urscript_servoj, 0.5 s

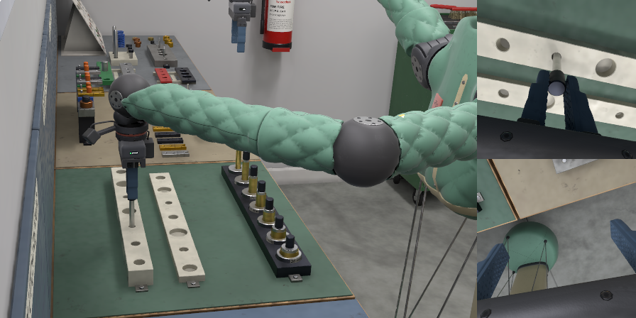R joints -18 124 27 117 -59 80 -142, 623 -401 305, 0 0 -100, 0 -100 0, 110. L joints 94 36 -93 80 -87 90 -131, 924 210 119, -1 0 -100, 9 -100 0, 17. Torso joints 597. Base. Camera 922 1613 737, -15 -92 -36, -99 14 5
servoj([-0.3225, 2.1671, 0.4763, 2.0484, -1.0315, 1.3881, -2.4744]) # right
rq_move(0) # right
servoj([1.6445, 0.6282, -1.6163, 1.3938, -1.5144, 1.5758, -2.2896]) # left
rq_move(215) # left
set_torso([0.597])
set_base([0.000, 0.000, 0.0000])

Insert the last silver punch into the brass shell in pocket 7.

servoj([-0.3215, 2.1661, 0.4758, 2.0491, -1.0319, 1.3884, -2.4744]) # right
servoj([1.7036, 0.6210, -1.5833, 1.4143, -1.4775, 1.6478, -2.2578]) # left
rq_move(233) # left
set_base([0.000, 0.000, 0.0003])
